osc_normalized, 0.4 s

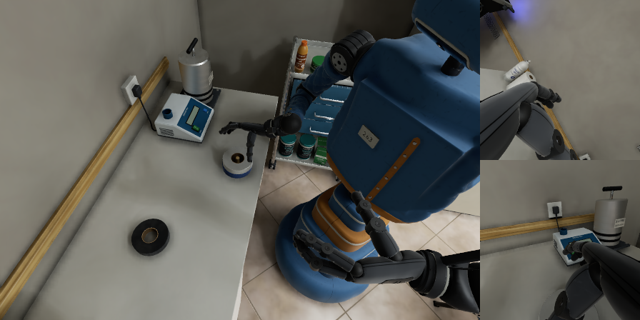R 400 -353 130, 67 0 -74, 13 -99 11, 96, tips 17 -31 113, 31 122 113, 6 124 114, -20 123 110. L 507 112 486, 1 -100 2, -99 -1 14, 96, tips 17 13 122, 29 -106 123, 6 -107 125, -18 -107 121. Camera 734 187 881, -33 -51 -79, -84 54 1

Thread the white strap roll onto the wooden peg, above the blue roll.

[0.162, -0.044, 0.312, 0.000, 0.000, 0.000, -1.00, 0.000, 0.000, 0.000, 0.000, 0.000, 0.000, 0.000, -0.006, 0.000, 0.000, 0.000, 0.000, 0.000, 0.000, 0.000, 0.000, 0.000, 0.000, -1.00, 0.000, 0.000, 0.000, 0.000, 0.000, 0.000, 0.000, 0.000, 0.000, 0.000, 0.000, 0.000]
